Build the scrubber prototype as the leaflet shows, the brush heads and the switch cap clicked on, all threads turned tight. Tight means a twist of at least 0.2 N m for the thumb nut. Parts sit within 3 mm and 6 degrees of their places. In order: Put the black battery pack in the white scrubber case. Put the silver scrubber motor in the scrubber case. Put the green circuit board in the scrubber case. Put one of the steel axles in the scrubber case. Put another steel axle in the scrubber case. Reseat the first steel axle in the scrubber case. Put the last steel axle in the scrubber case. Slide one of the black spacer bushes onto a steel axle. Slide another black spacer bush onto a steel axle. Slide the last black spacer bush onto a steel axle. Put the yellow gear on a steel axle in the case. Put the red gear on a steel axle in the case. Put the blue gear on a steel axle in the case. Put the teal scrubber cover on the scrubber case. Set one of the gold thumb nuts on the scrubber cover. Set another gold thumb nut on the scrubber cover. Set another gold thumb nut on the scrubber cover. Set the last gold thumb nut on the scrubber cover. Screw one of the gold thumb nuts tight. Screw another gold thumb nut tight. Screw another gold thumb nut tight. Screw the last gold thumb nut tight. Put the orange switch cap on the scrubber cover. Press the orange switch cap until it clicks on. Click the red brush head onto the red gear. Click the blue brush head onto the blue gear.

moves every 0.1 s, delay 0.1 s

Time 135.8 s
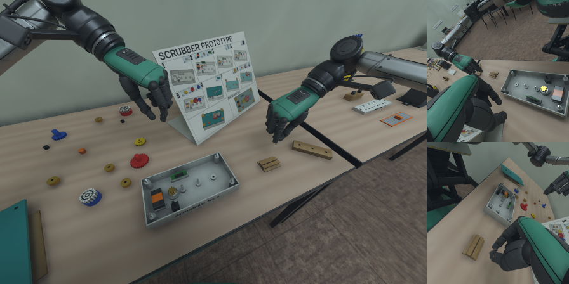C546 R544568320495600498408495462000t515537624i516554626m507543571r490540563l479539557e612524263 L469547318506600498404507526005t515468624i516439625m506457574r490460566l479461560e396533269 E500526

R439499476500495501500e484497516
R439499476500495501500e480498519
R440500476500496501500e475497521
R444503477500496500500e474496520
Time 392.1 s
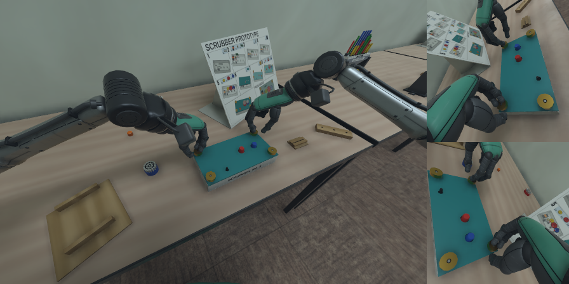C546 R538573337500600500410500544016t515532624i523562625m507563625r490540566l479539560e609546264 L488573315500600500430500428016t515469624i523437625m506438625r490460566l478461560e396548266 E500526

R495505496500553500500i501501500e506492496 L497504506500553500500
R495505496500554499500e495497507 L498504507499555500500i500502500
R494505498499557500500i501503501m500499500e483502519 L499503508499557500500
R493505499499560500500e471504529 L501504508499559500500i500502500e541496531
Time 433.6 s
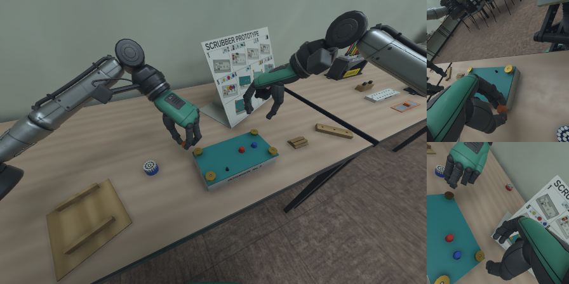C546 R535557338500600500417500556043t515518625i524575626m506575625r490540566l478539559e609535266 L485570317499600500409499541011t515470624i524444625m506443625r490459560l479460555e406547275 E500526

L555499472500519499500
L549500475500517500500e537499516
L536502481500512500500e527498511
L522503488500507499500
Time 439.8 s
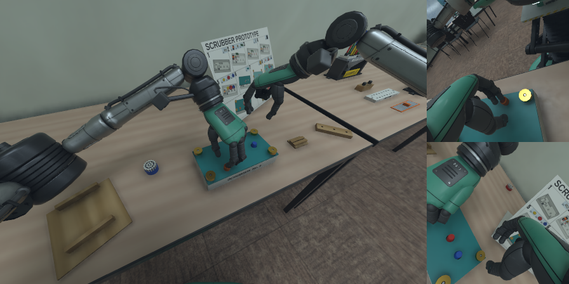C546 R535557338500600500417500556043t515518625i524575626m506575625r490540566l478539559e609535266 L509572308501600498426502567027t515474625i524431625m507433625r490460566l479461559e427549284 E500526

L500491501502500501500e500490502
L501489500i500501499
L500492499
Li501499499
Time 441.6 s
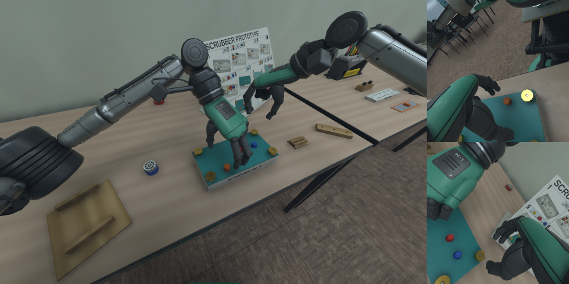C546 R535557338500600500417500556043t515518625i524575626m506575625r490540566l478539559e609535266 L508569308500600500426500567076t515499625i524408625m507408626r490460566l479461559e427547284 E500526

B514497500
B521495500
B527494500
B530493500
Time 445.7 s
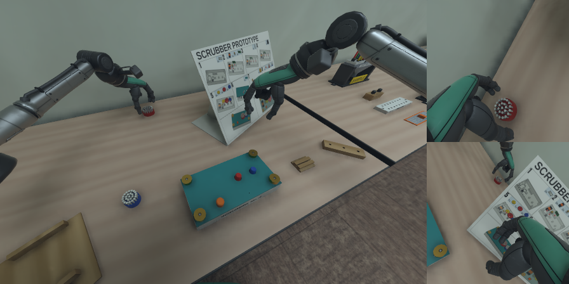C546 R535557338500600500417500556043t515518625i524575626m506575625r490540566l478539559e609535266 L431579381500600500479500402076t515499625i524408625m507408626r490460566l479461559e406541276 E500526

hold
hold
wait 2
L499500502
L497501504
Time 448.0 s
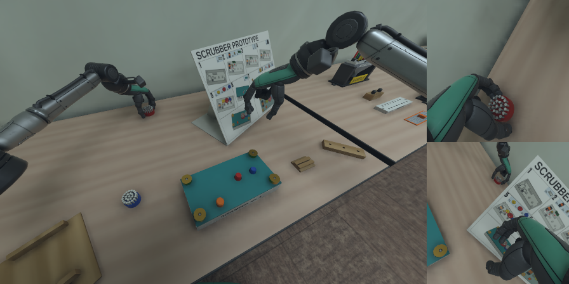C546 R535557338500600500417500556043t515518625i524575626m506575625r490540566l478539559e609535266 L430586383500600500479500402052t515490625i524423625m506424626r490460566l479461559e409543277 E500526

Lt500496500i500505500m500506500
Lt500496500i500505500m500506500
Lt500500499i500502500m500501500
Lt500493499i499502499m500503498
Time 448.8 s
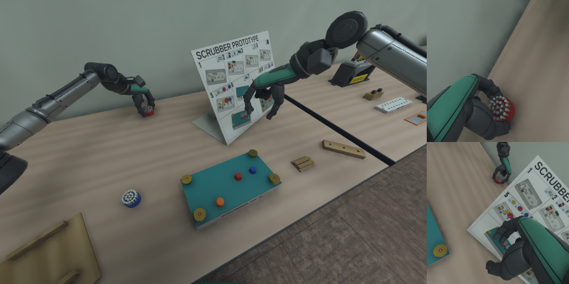C546 R535557338500600500417500556043t515518625i524575626m506575625r490540566l478539559e609535266 L429586383500600500479500402041t515485624i524428625m506429625r490460563l479461558e409543277 E500526

Lr500500497l501499497
L501490499r500500497
L502474498500501500500
L510461490500507500500i499509498r499500497l500500498
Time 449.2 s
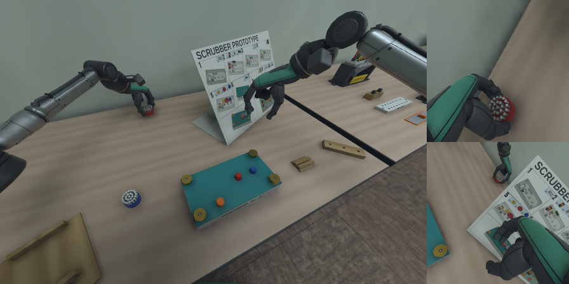C546 R535557338500600500417500556043t515518625i524575626m506575625r490540566l478539559e609535266 L430583383500600500479500402041t515486624i524429625m507430625r491460560l479460554e409543277 E500526

L523458477500517500500
L534467466500526500500e483494490
L542483458500532500500r500499499l500499499e484501489
L546496454499535500500e488507490
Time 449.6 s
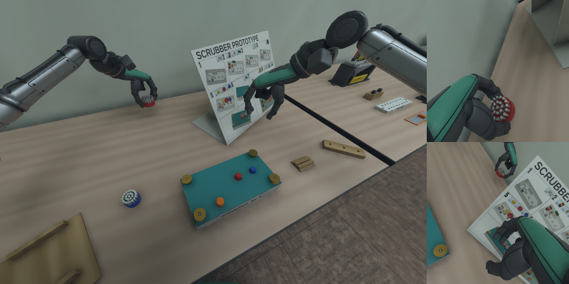C546 R535557338500600500417500556043t515518625i524575626m506575625r490540566l478539559e609535266 L440568373500600501453500412041t515486624i524429625m507430625r490460558l479460553e404539275 E500526

L548500453499536499500e494508493
L548500453499536499500r500499499l500499499
L548500453499537499500
L547501453499537500500
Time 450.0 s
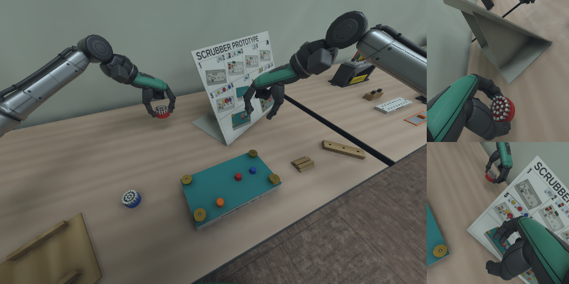C546 R535557338500600500417500556043t515518625i524575626m506575625r490540566l478539559e609535266 L460568354499600501416500446041t515486624i524429625m507430625r490459557l478459551e400542272 E500526

L548501453499536500500r500498499
L548500453499536499500
L548500453499536499500e518504512
L547500453499536500500
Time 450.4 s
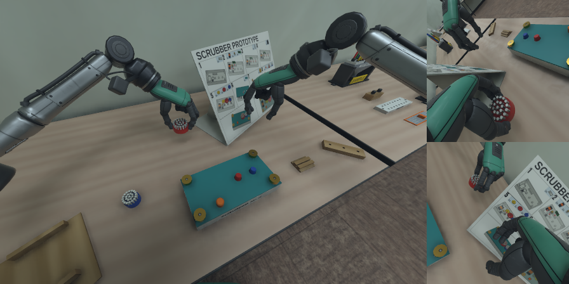C546 R535557338500600500417500556043t515518625i524575626m506575625r490540566l478539559e609535266 L479568334500600501400500495041t515486624i524429625m507430625r490457556l478458551e404545274 E500526

L548500453499536500500
L548500453499536499500
L548500454499536499500
L545500456499534500500
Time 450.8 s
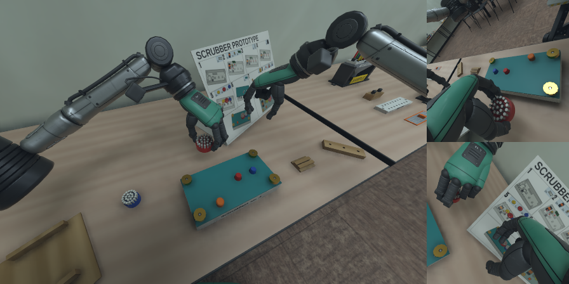C546 R535557338500600500417500556043t515518625i524575626m506575625r490540566l478539559e609535266 L499568315500600501411500545041t515486624i524429625m507430625r490457556l478458551e415547280 E500526

L542499459500531500500e540498514
L534501466500525500500e533497510
L522504478499517500500
L512506488499509500500
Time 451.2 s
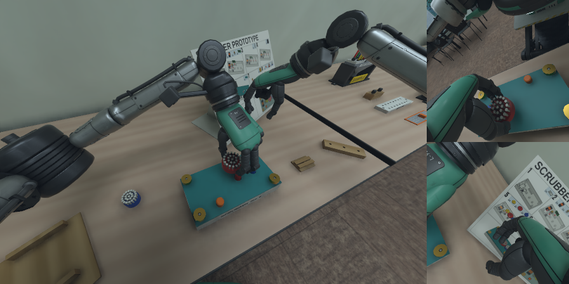C546 R535557338500600500417500556043t515518625i524575626m506575625r490540566l478539559e609535266 L515569299499600501437499578041t515486624i524429625m507430625r490457556l478458551e431547285 E500526

L505506495
L501505499500501499500
hold
hold
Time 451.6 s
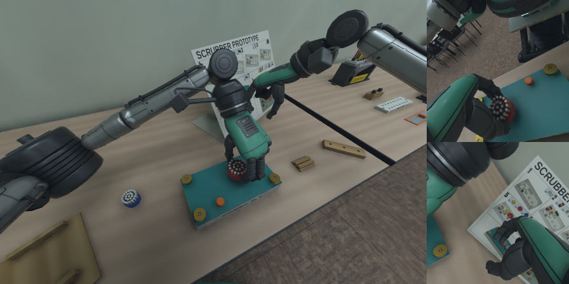C546 R535557338500600500417500556043t515518625i524575626m506575625r490540566l478539559e609535266 L517571297500600500442500581041t515486624i524429625m507430625r490457556l478458551e435548286 E500526

hold
L502501497
L503503496
L503504496
L501503498
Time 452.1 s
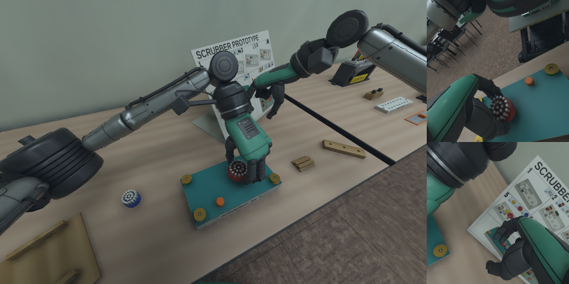C546 R535557338500600500417500556043t515518625i524575626m506575625r490540566l478539559e609535266 L518572296500600500441500581041t515486624i524429625m507430625r490457556l478458551e435548286 E500526

hold
L500501500
hold
hold
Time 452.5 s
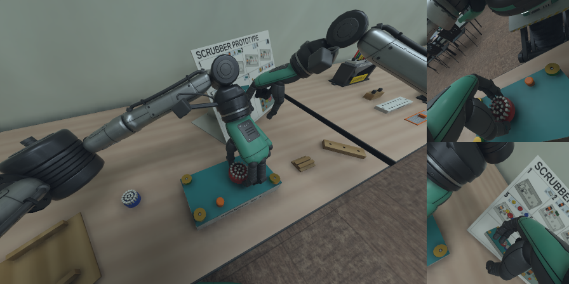C546 R535557338500600500417500556043t515518625i524575626m506575625r490540566l478539559e609535266 L518573296500600500441500581041t515486624i524429625m507430625r490457556l478458551e435549285 E500526

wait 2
L500500500
L500501500
L500502500
L500502499
L500502499
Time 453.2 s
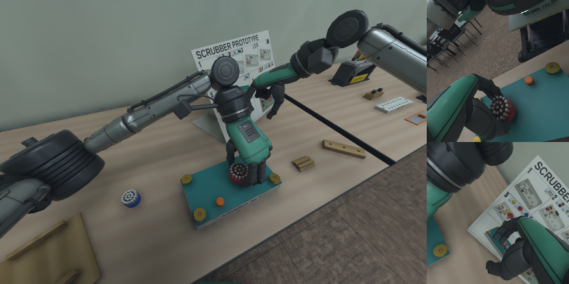C546 R535557338500600500417500556043t515518625i524575626m506575625r490540566l478539559e609535266 L518574296500600500441500581041t515486624i524429625m507430625r490457556l478458551e435549285 E500526

hold
L500501500
hold
L500501500
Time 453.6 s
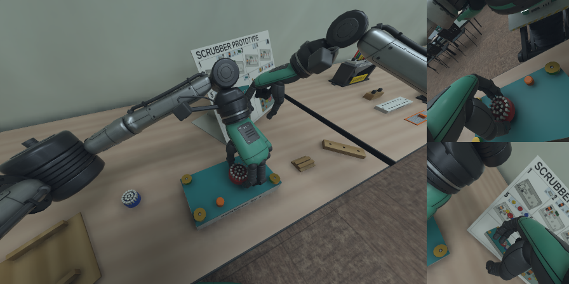C546 R535557338500600500417500556043t515518625i524575626m506575625r490540566l478539559e609535266 L518574296500600500441500581041t515486624i524429625m507430625r490457556l478458551e435550285 E500526

hold
hold
Lt500491499i500505499m499505499
Lt501500500i500500501m500501500
Lt500501500i500499500m500499500
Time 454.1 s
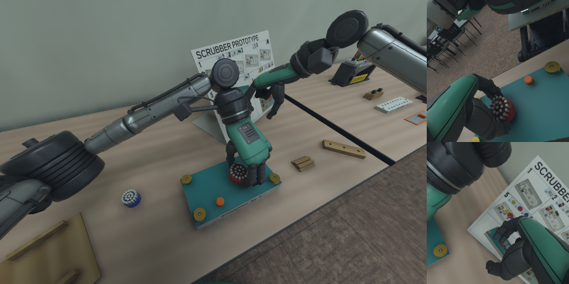C546 R535557338500600500417500556043t515518625i524575626m506575625r490540566l478539559e609535266 L518574296500600500441500581042t515487624i524429625m506430625r490457556l478458551e435550285 E500526

Lt500501500i500498500m500498500
Lt500501500i500498500m500498500
Lt500502500i500497500m500497500
Lt500507500i500489500m500488500r500501504l501502502
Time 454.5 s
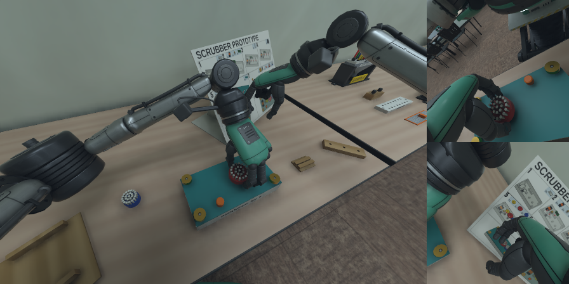C546 R535557338500600500417500556043t515518625i524575626m506575625r490540566l478539559e609535266 L518574296500600500441500581046t515488624i524426626m507428625r490457556l478458551e435550285 E500526

Lt500505500l501503503
Lt500501500r500502507l500502505
Lt500498500
L500499500r499500503l500501503
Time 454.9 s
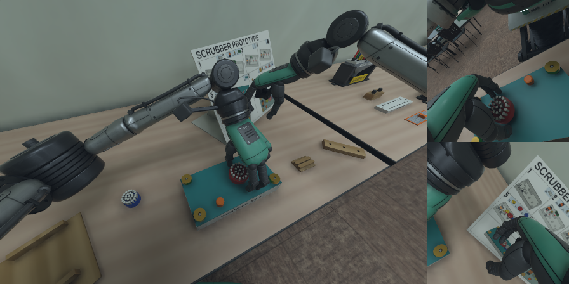C546 R535557338500600500417500556043t515518625i524575626m506575625r490540566l478539559e609535266 L518574296500600500441500581061t515493624i524416626m507416625r490459562l479461555e435550285 E500526

L500498500r500500502l501500502
L500496500t500499500r500500502
L500493499l500500502
L499489500r500500502
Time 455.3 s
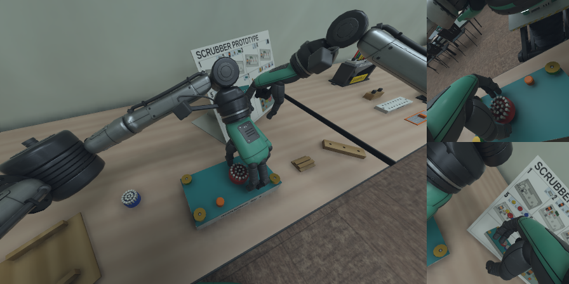C546 R535557338500600500417500556043t515518625i524575626m506575625r490540566l478539559e609535266 L518573296500600500441500581060t515491624i524416626m507416625r490459565l479461558e435549285 E500526

L496485503l500500501
L496484503
L497486502
L499491500
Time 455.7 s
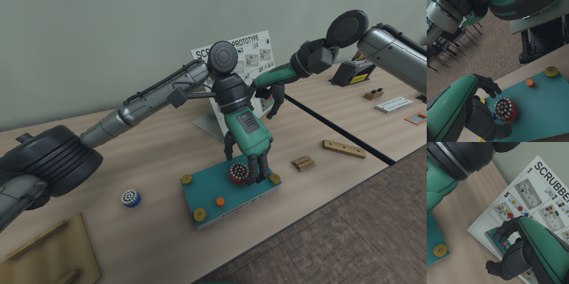C546 R535557338500600500417500556043t515518625i524575626m506575625r490540566l478539559e609535266 L517568297500600500441500581060t515491624i524416626m507416625r490459566l479461559e435547286 E500526

L500496500
hold
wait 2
Lt500494500i500505500m500506500
Lt500488500i500510500m500511500
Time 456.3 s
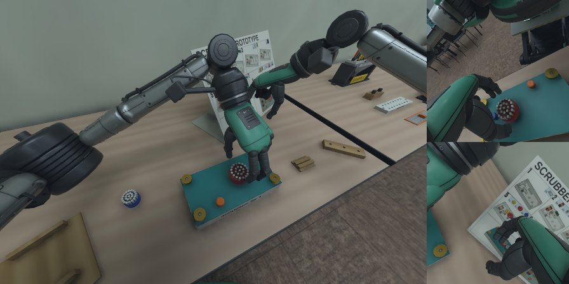C546 R535557338500600500417500556043t515518625i524575626m506575625r490540566l478539559e609535266 L517566297500600500441500581060t515491624i524416626m507416625r490459566l479461559e435546286 E500526

Lt500488500i500512500m500512500
Lt500489500i500513500m500513500
Lt500491500i500512500m500511500
Lt500492500i500507499m500506499
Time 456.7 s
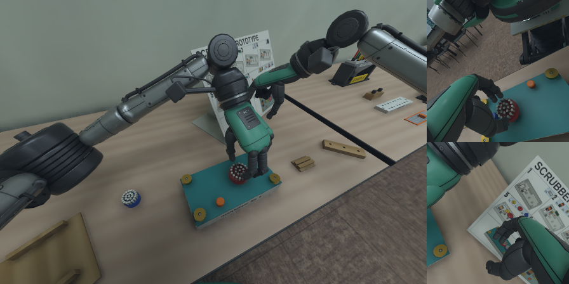C546 R535557338500600500417500556043t515518625i524575626m506575625r490540566l478539559e609535266 L517566297500600500441500581033t515478624i524429626m507430626r490459566l479461559e435546286 E500526

Lt500496499i499505499m500504499r500500499
Lt502481494i498511497m499511496r500500497l500499498
Lt500499500i500500501m500500501r500501500l500499500
Lt501490498i500504499m500504499r500500499l501500500
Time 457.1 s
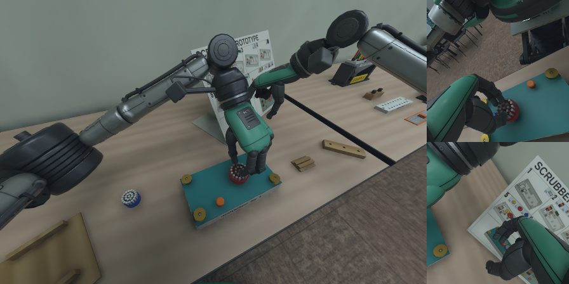C546 R535557338500600500417500556043t515518625i524575626m506575625r490540566l478539559e609535266 L517566297500600500441500581012t516467623i523440624m506440624r490459565l479461559e435546286 E500526

Lt499508503i501495501m500495502r500500501l500500501
Lt499506502l500500501
Lm500496501
hold
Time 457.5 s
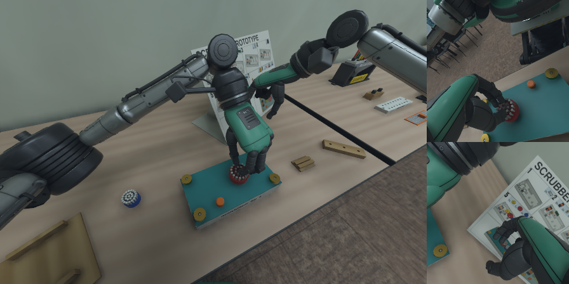C546 R535557338500600500417500556043t515518625i524575626m506575625r490540566l478539559e609535266 L517566297500600500441500581014t515467624i524438625m506438625r490460565l479461559e435546286 E500526

hold
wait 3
L500503500
L500507500
L500510499
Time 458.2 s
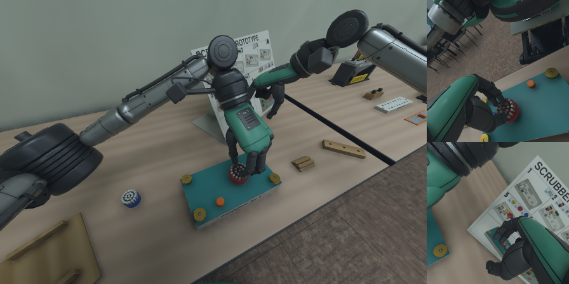C546 R535557338500600500417500556043t515518625i524575626m506575625r490540566l478539559e609535266 L517567297500600500441500581018t515470625i524437625m506437625r490460566l479461560e435546286 E500526

L500511499
L499513500
L499515500
L500514500t501499500m500499501
